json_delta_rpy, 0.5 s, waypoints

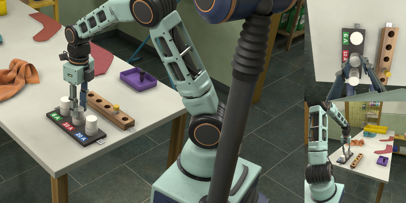R 512 -4 73, 1 0 -100, 10 -99 0, 38. Base. Camera -319 921 897, 43 -73 -53, -83 -55 8

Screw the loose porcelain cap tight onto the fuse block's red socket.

{"arm": {"position": {"x": 0.1, "y": -0.3, "z": 0.1}, "rotation": {"roll": 0.1, "pitch": -0.2, "yaw": -1.1}, "grip": 0.41}, "base": {"forward": -0.1, "left": 0.3, "turn_left": 0.0}}
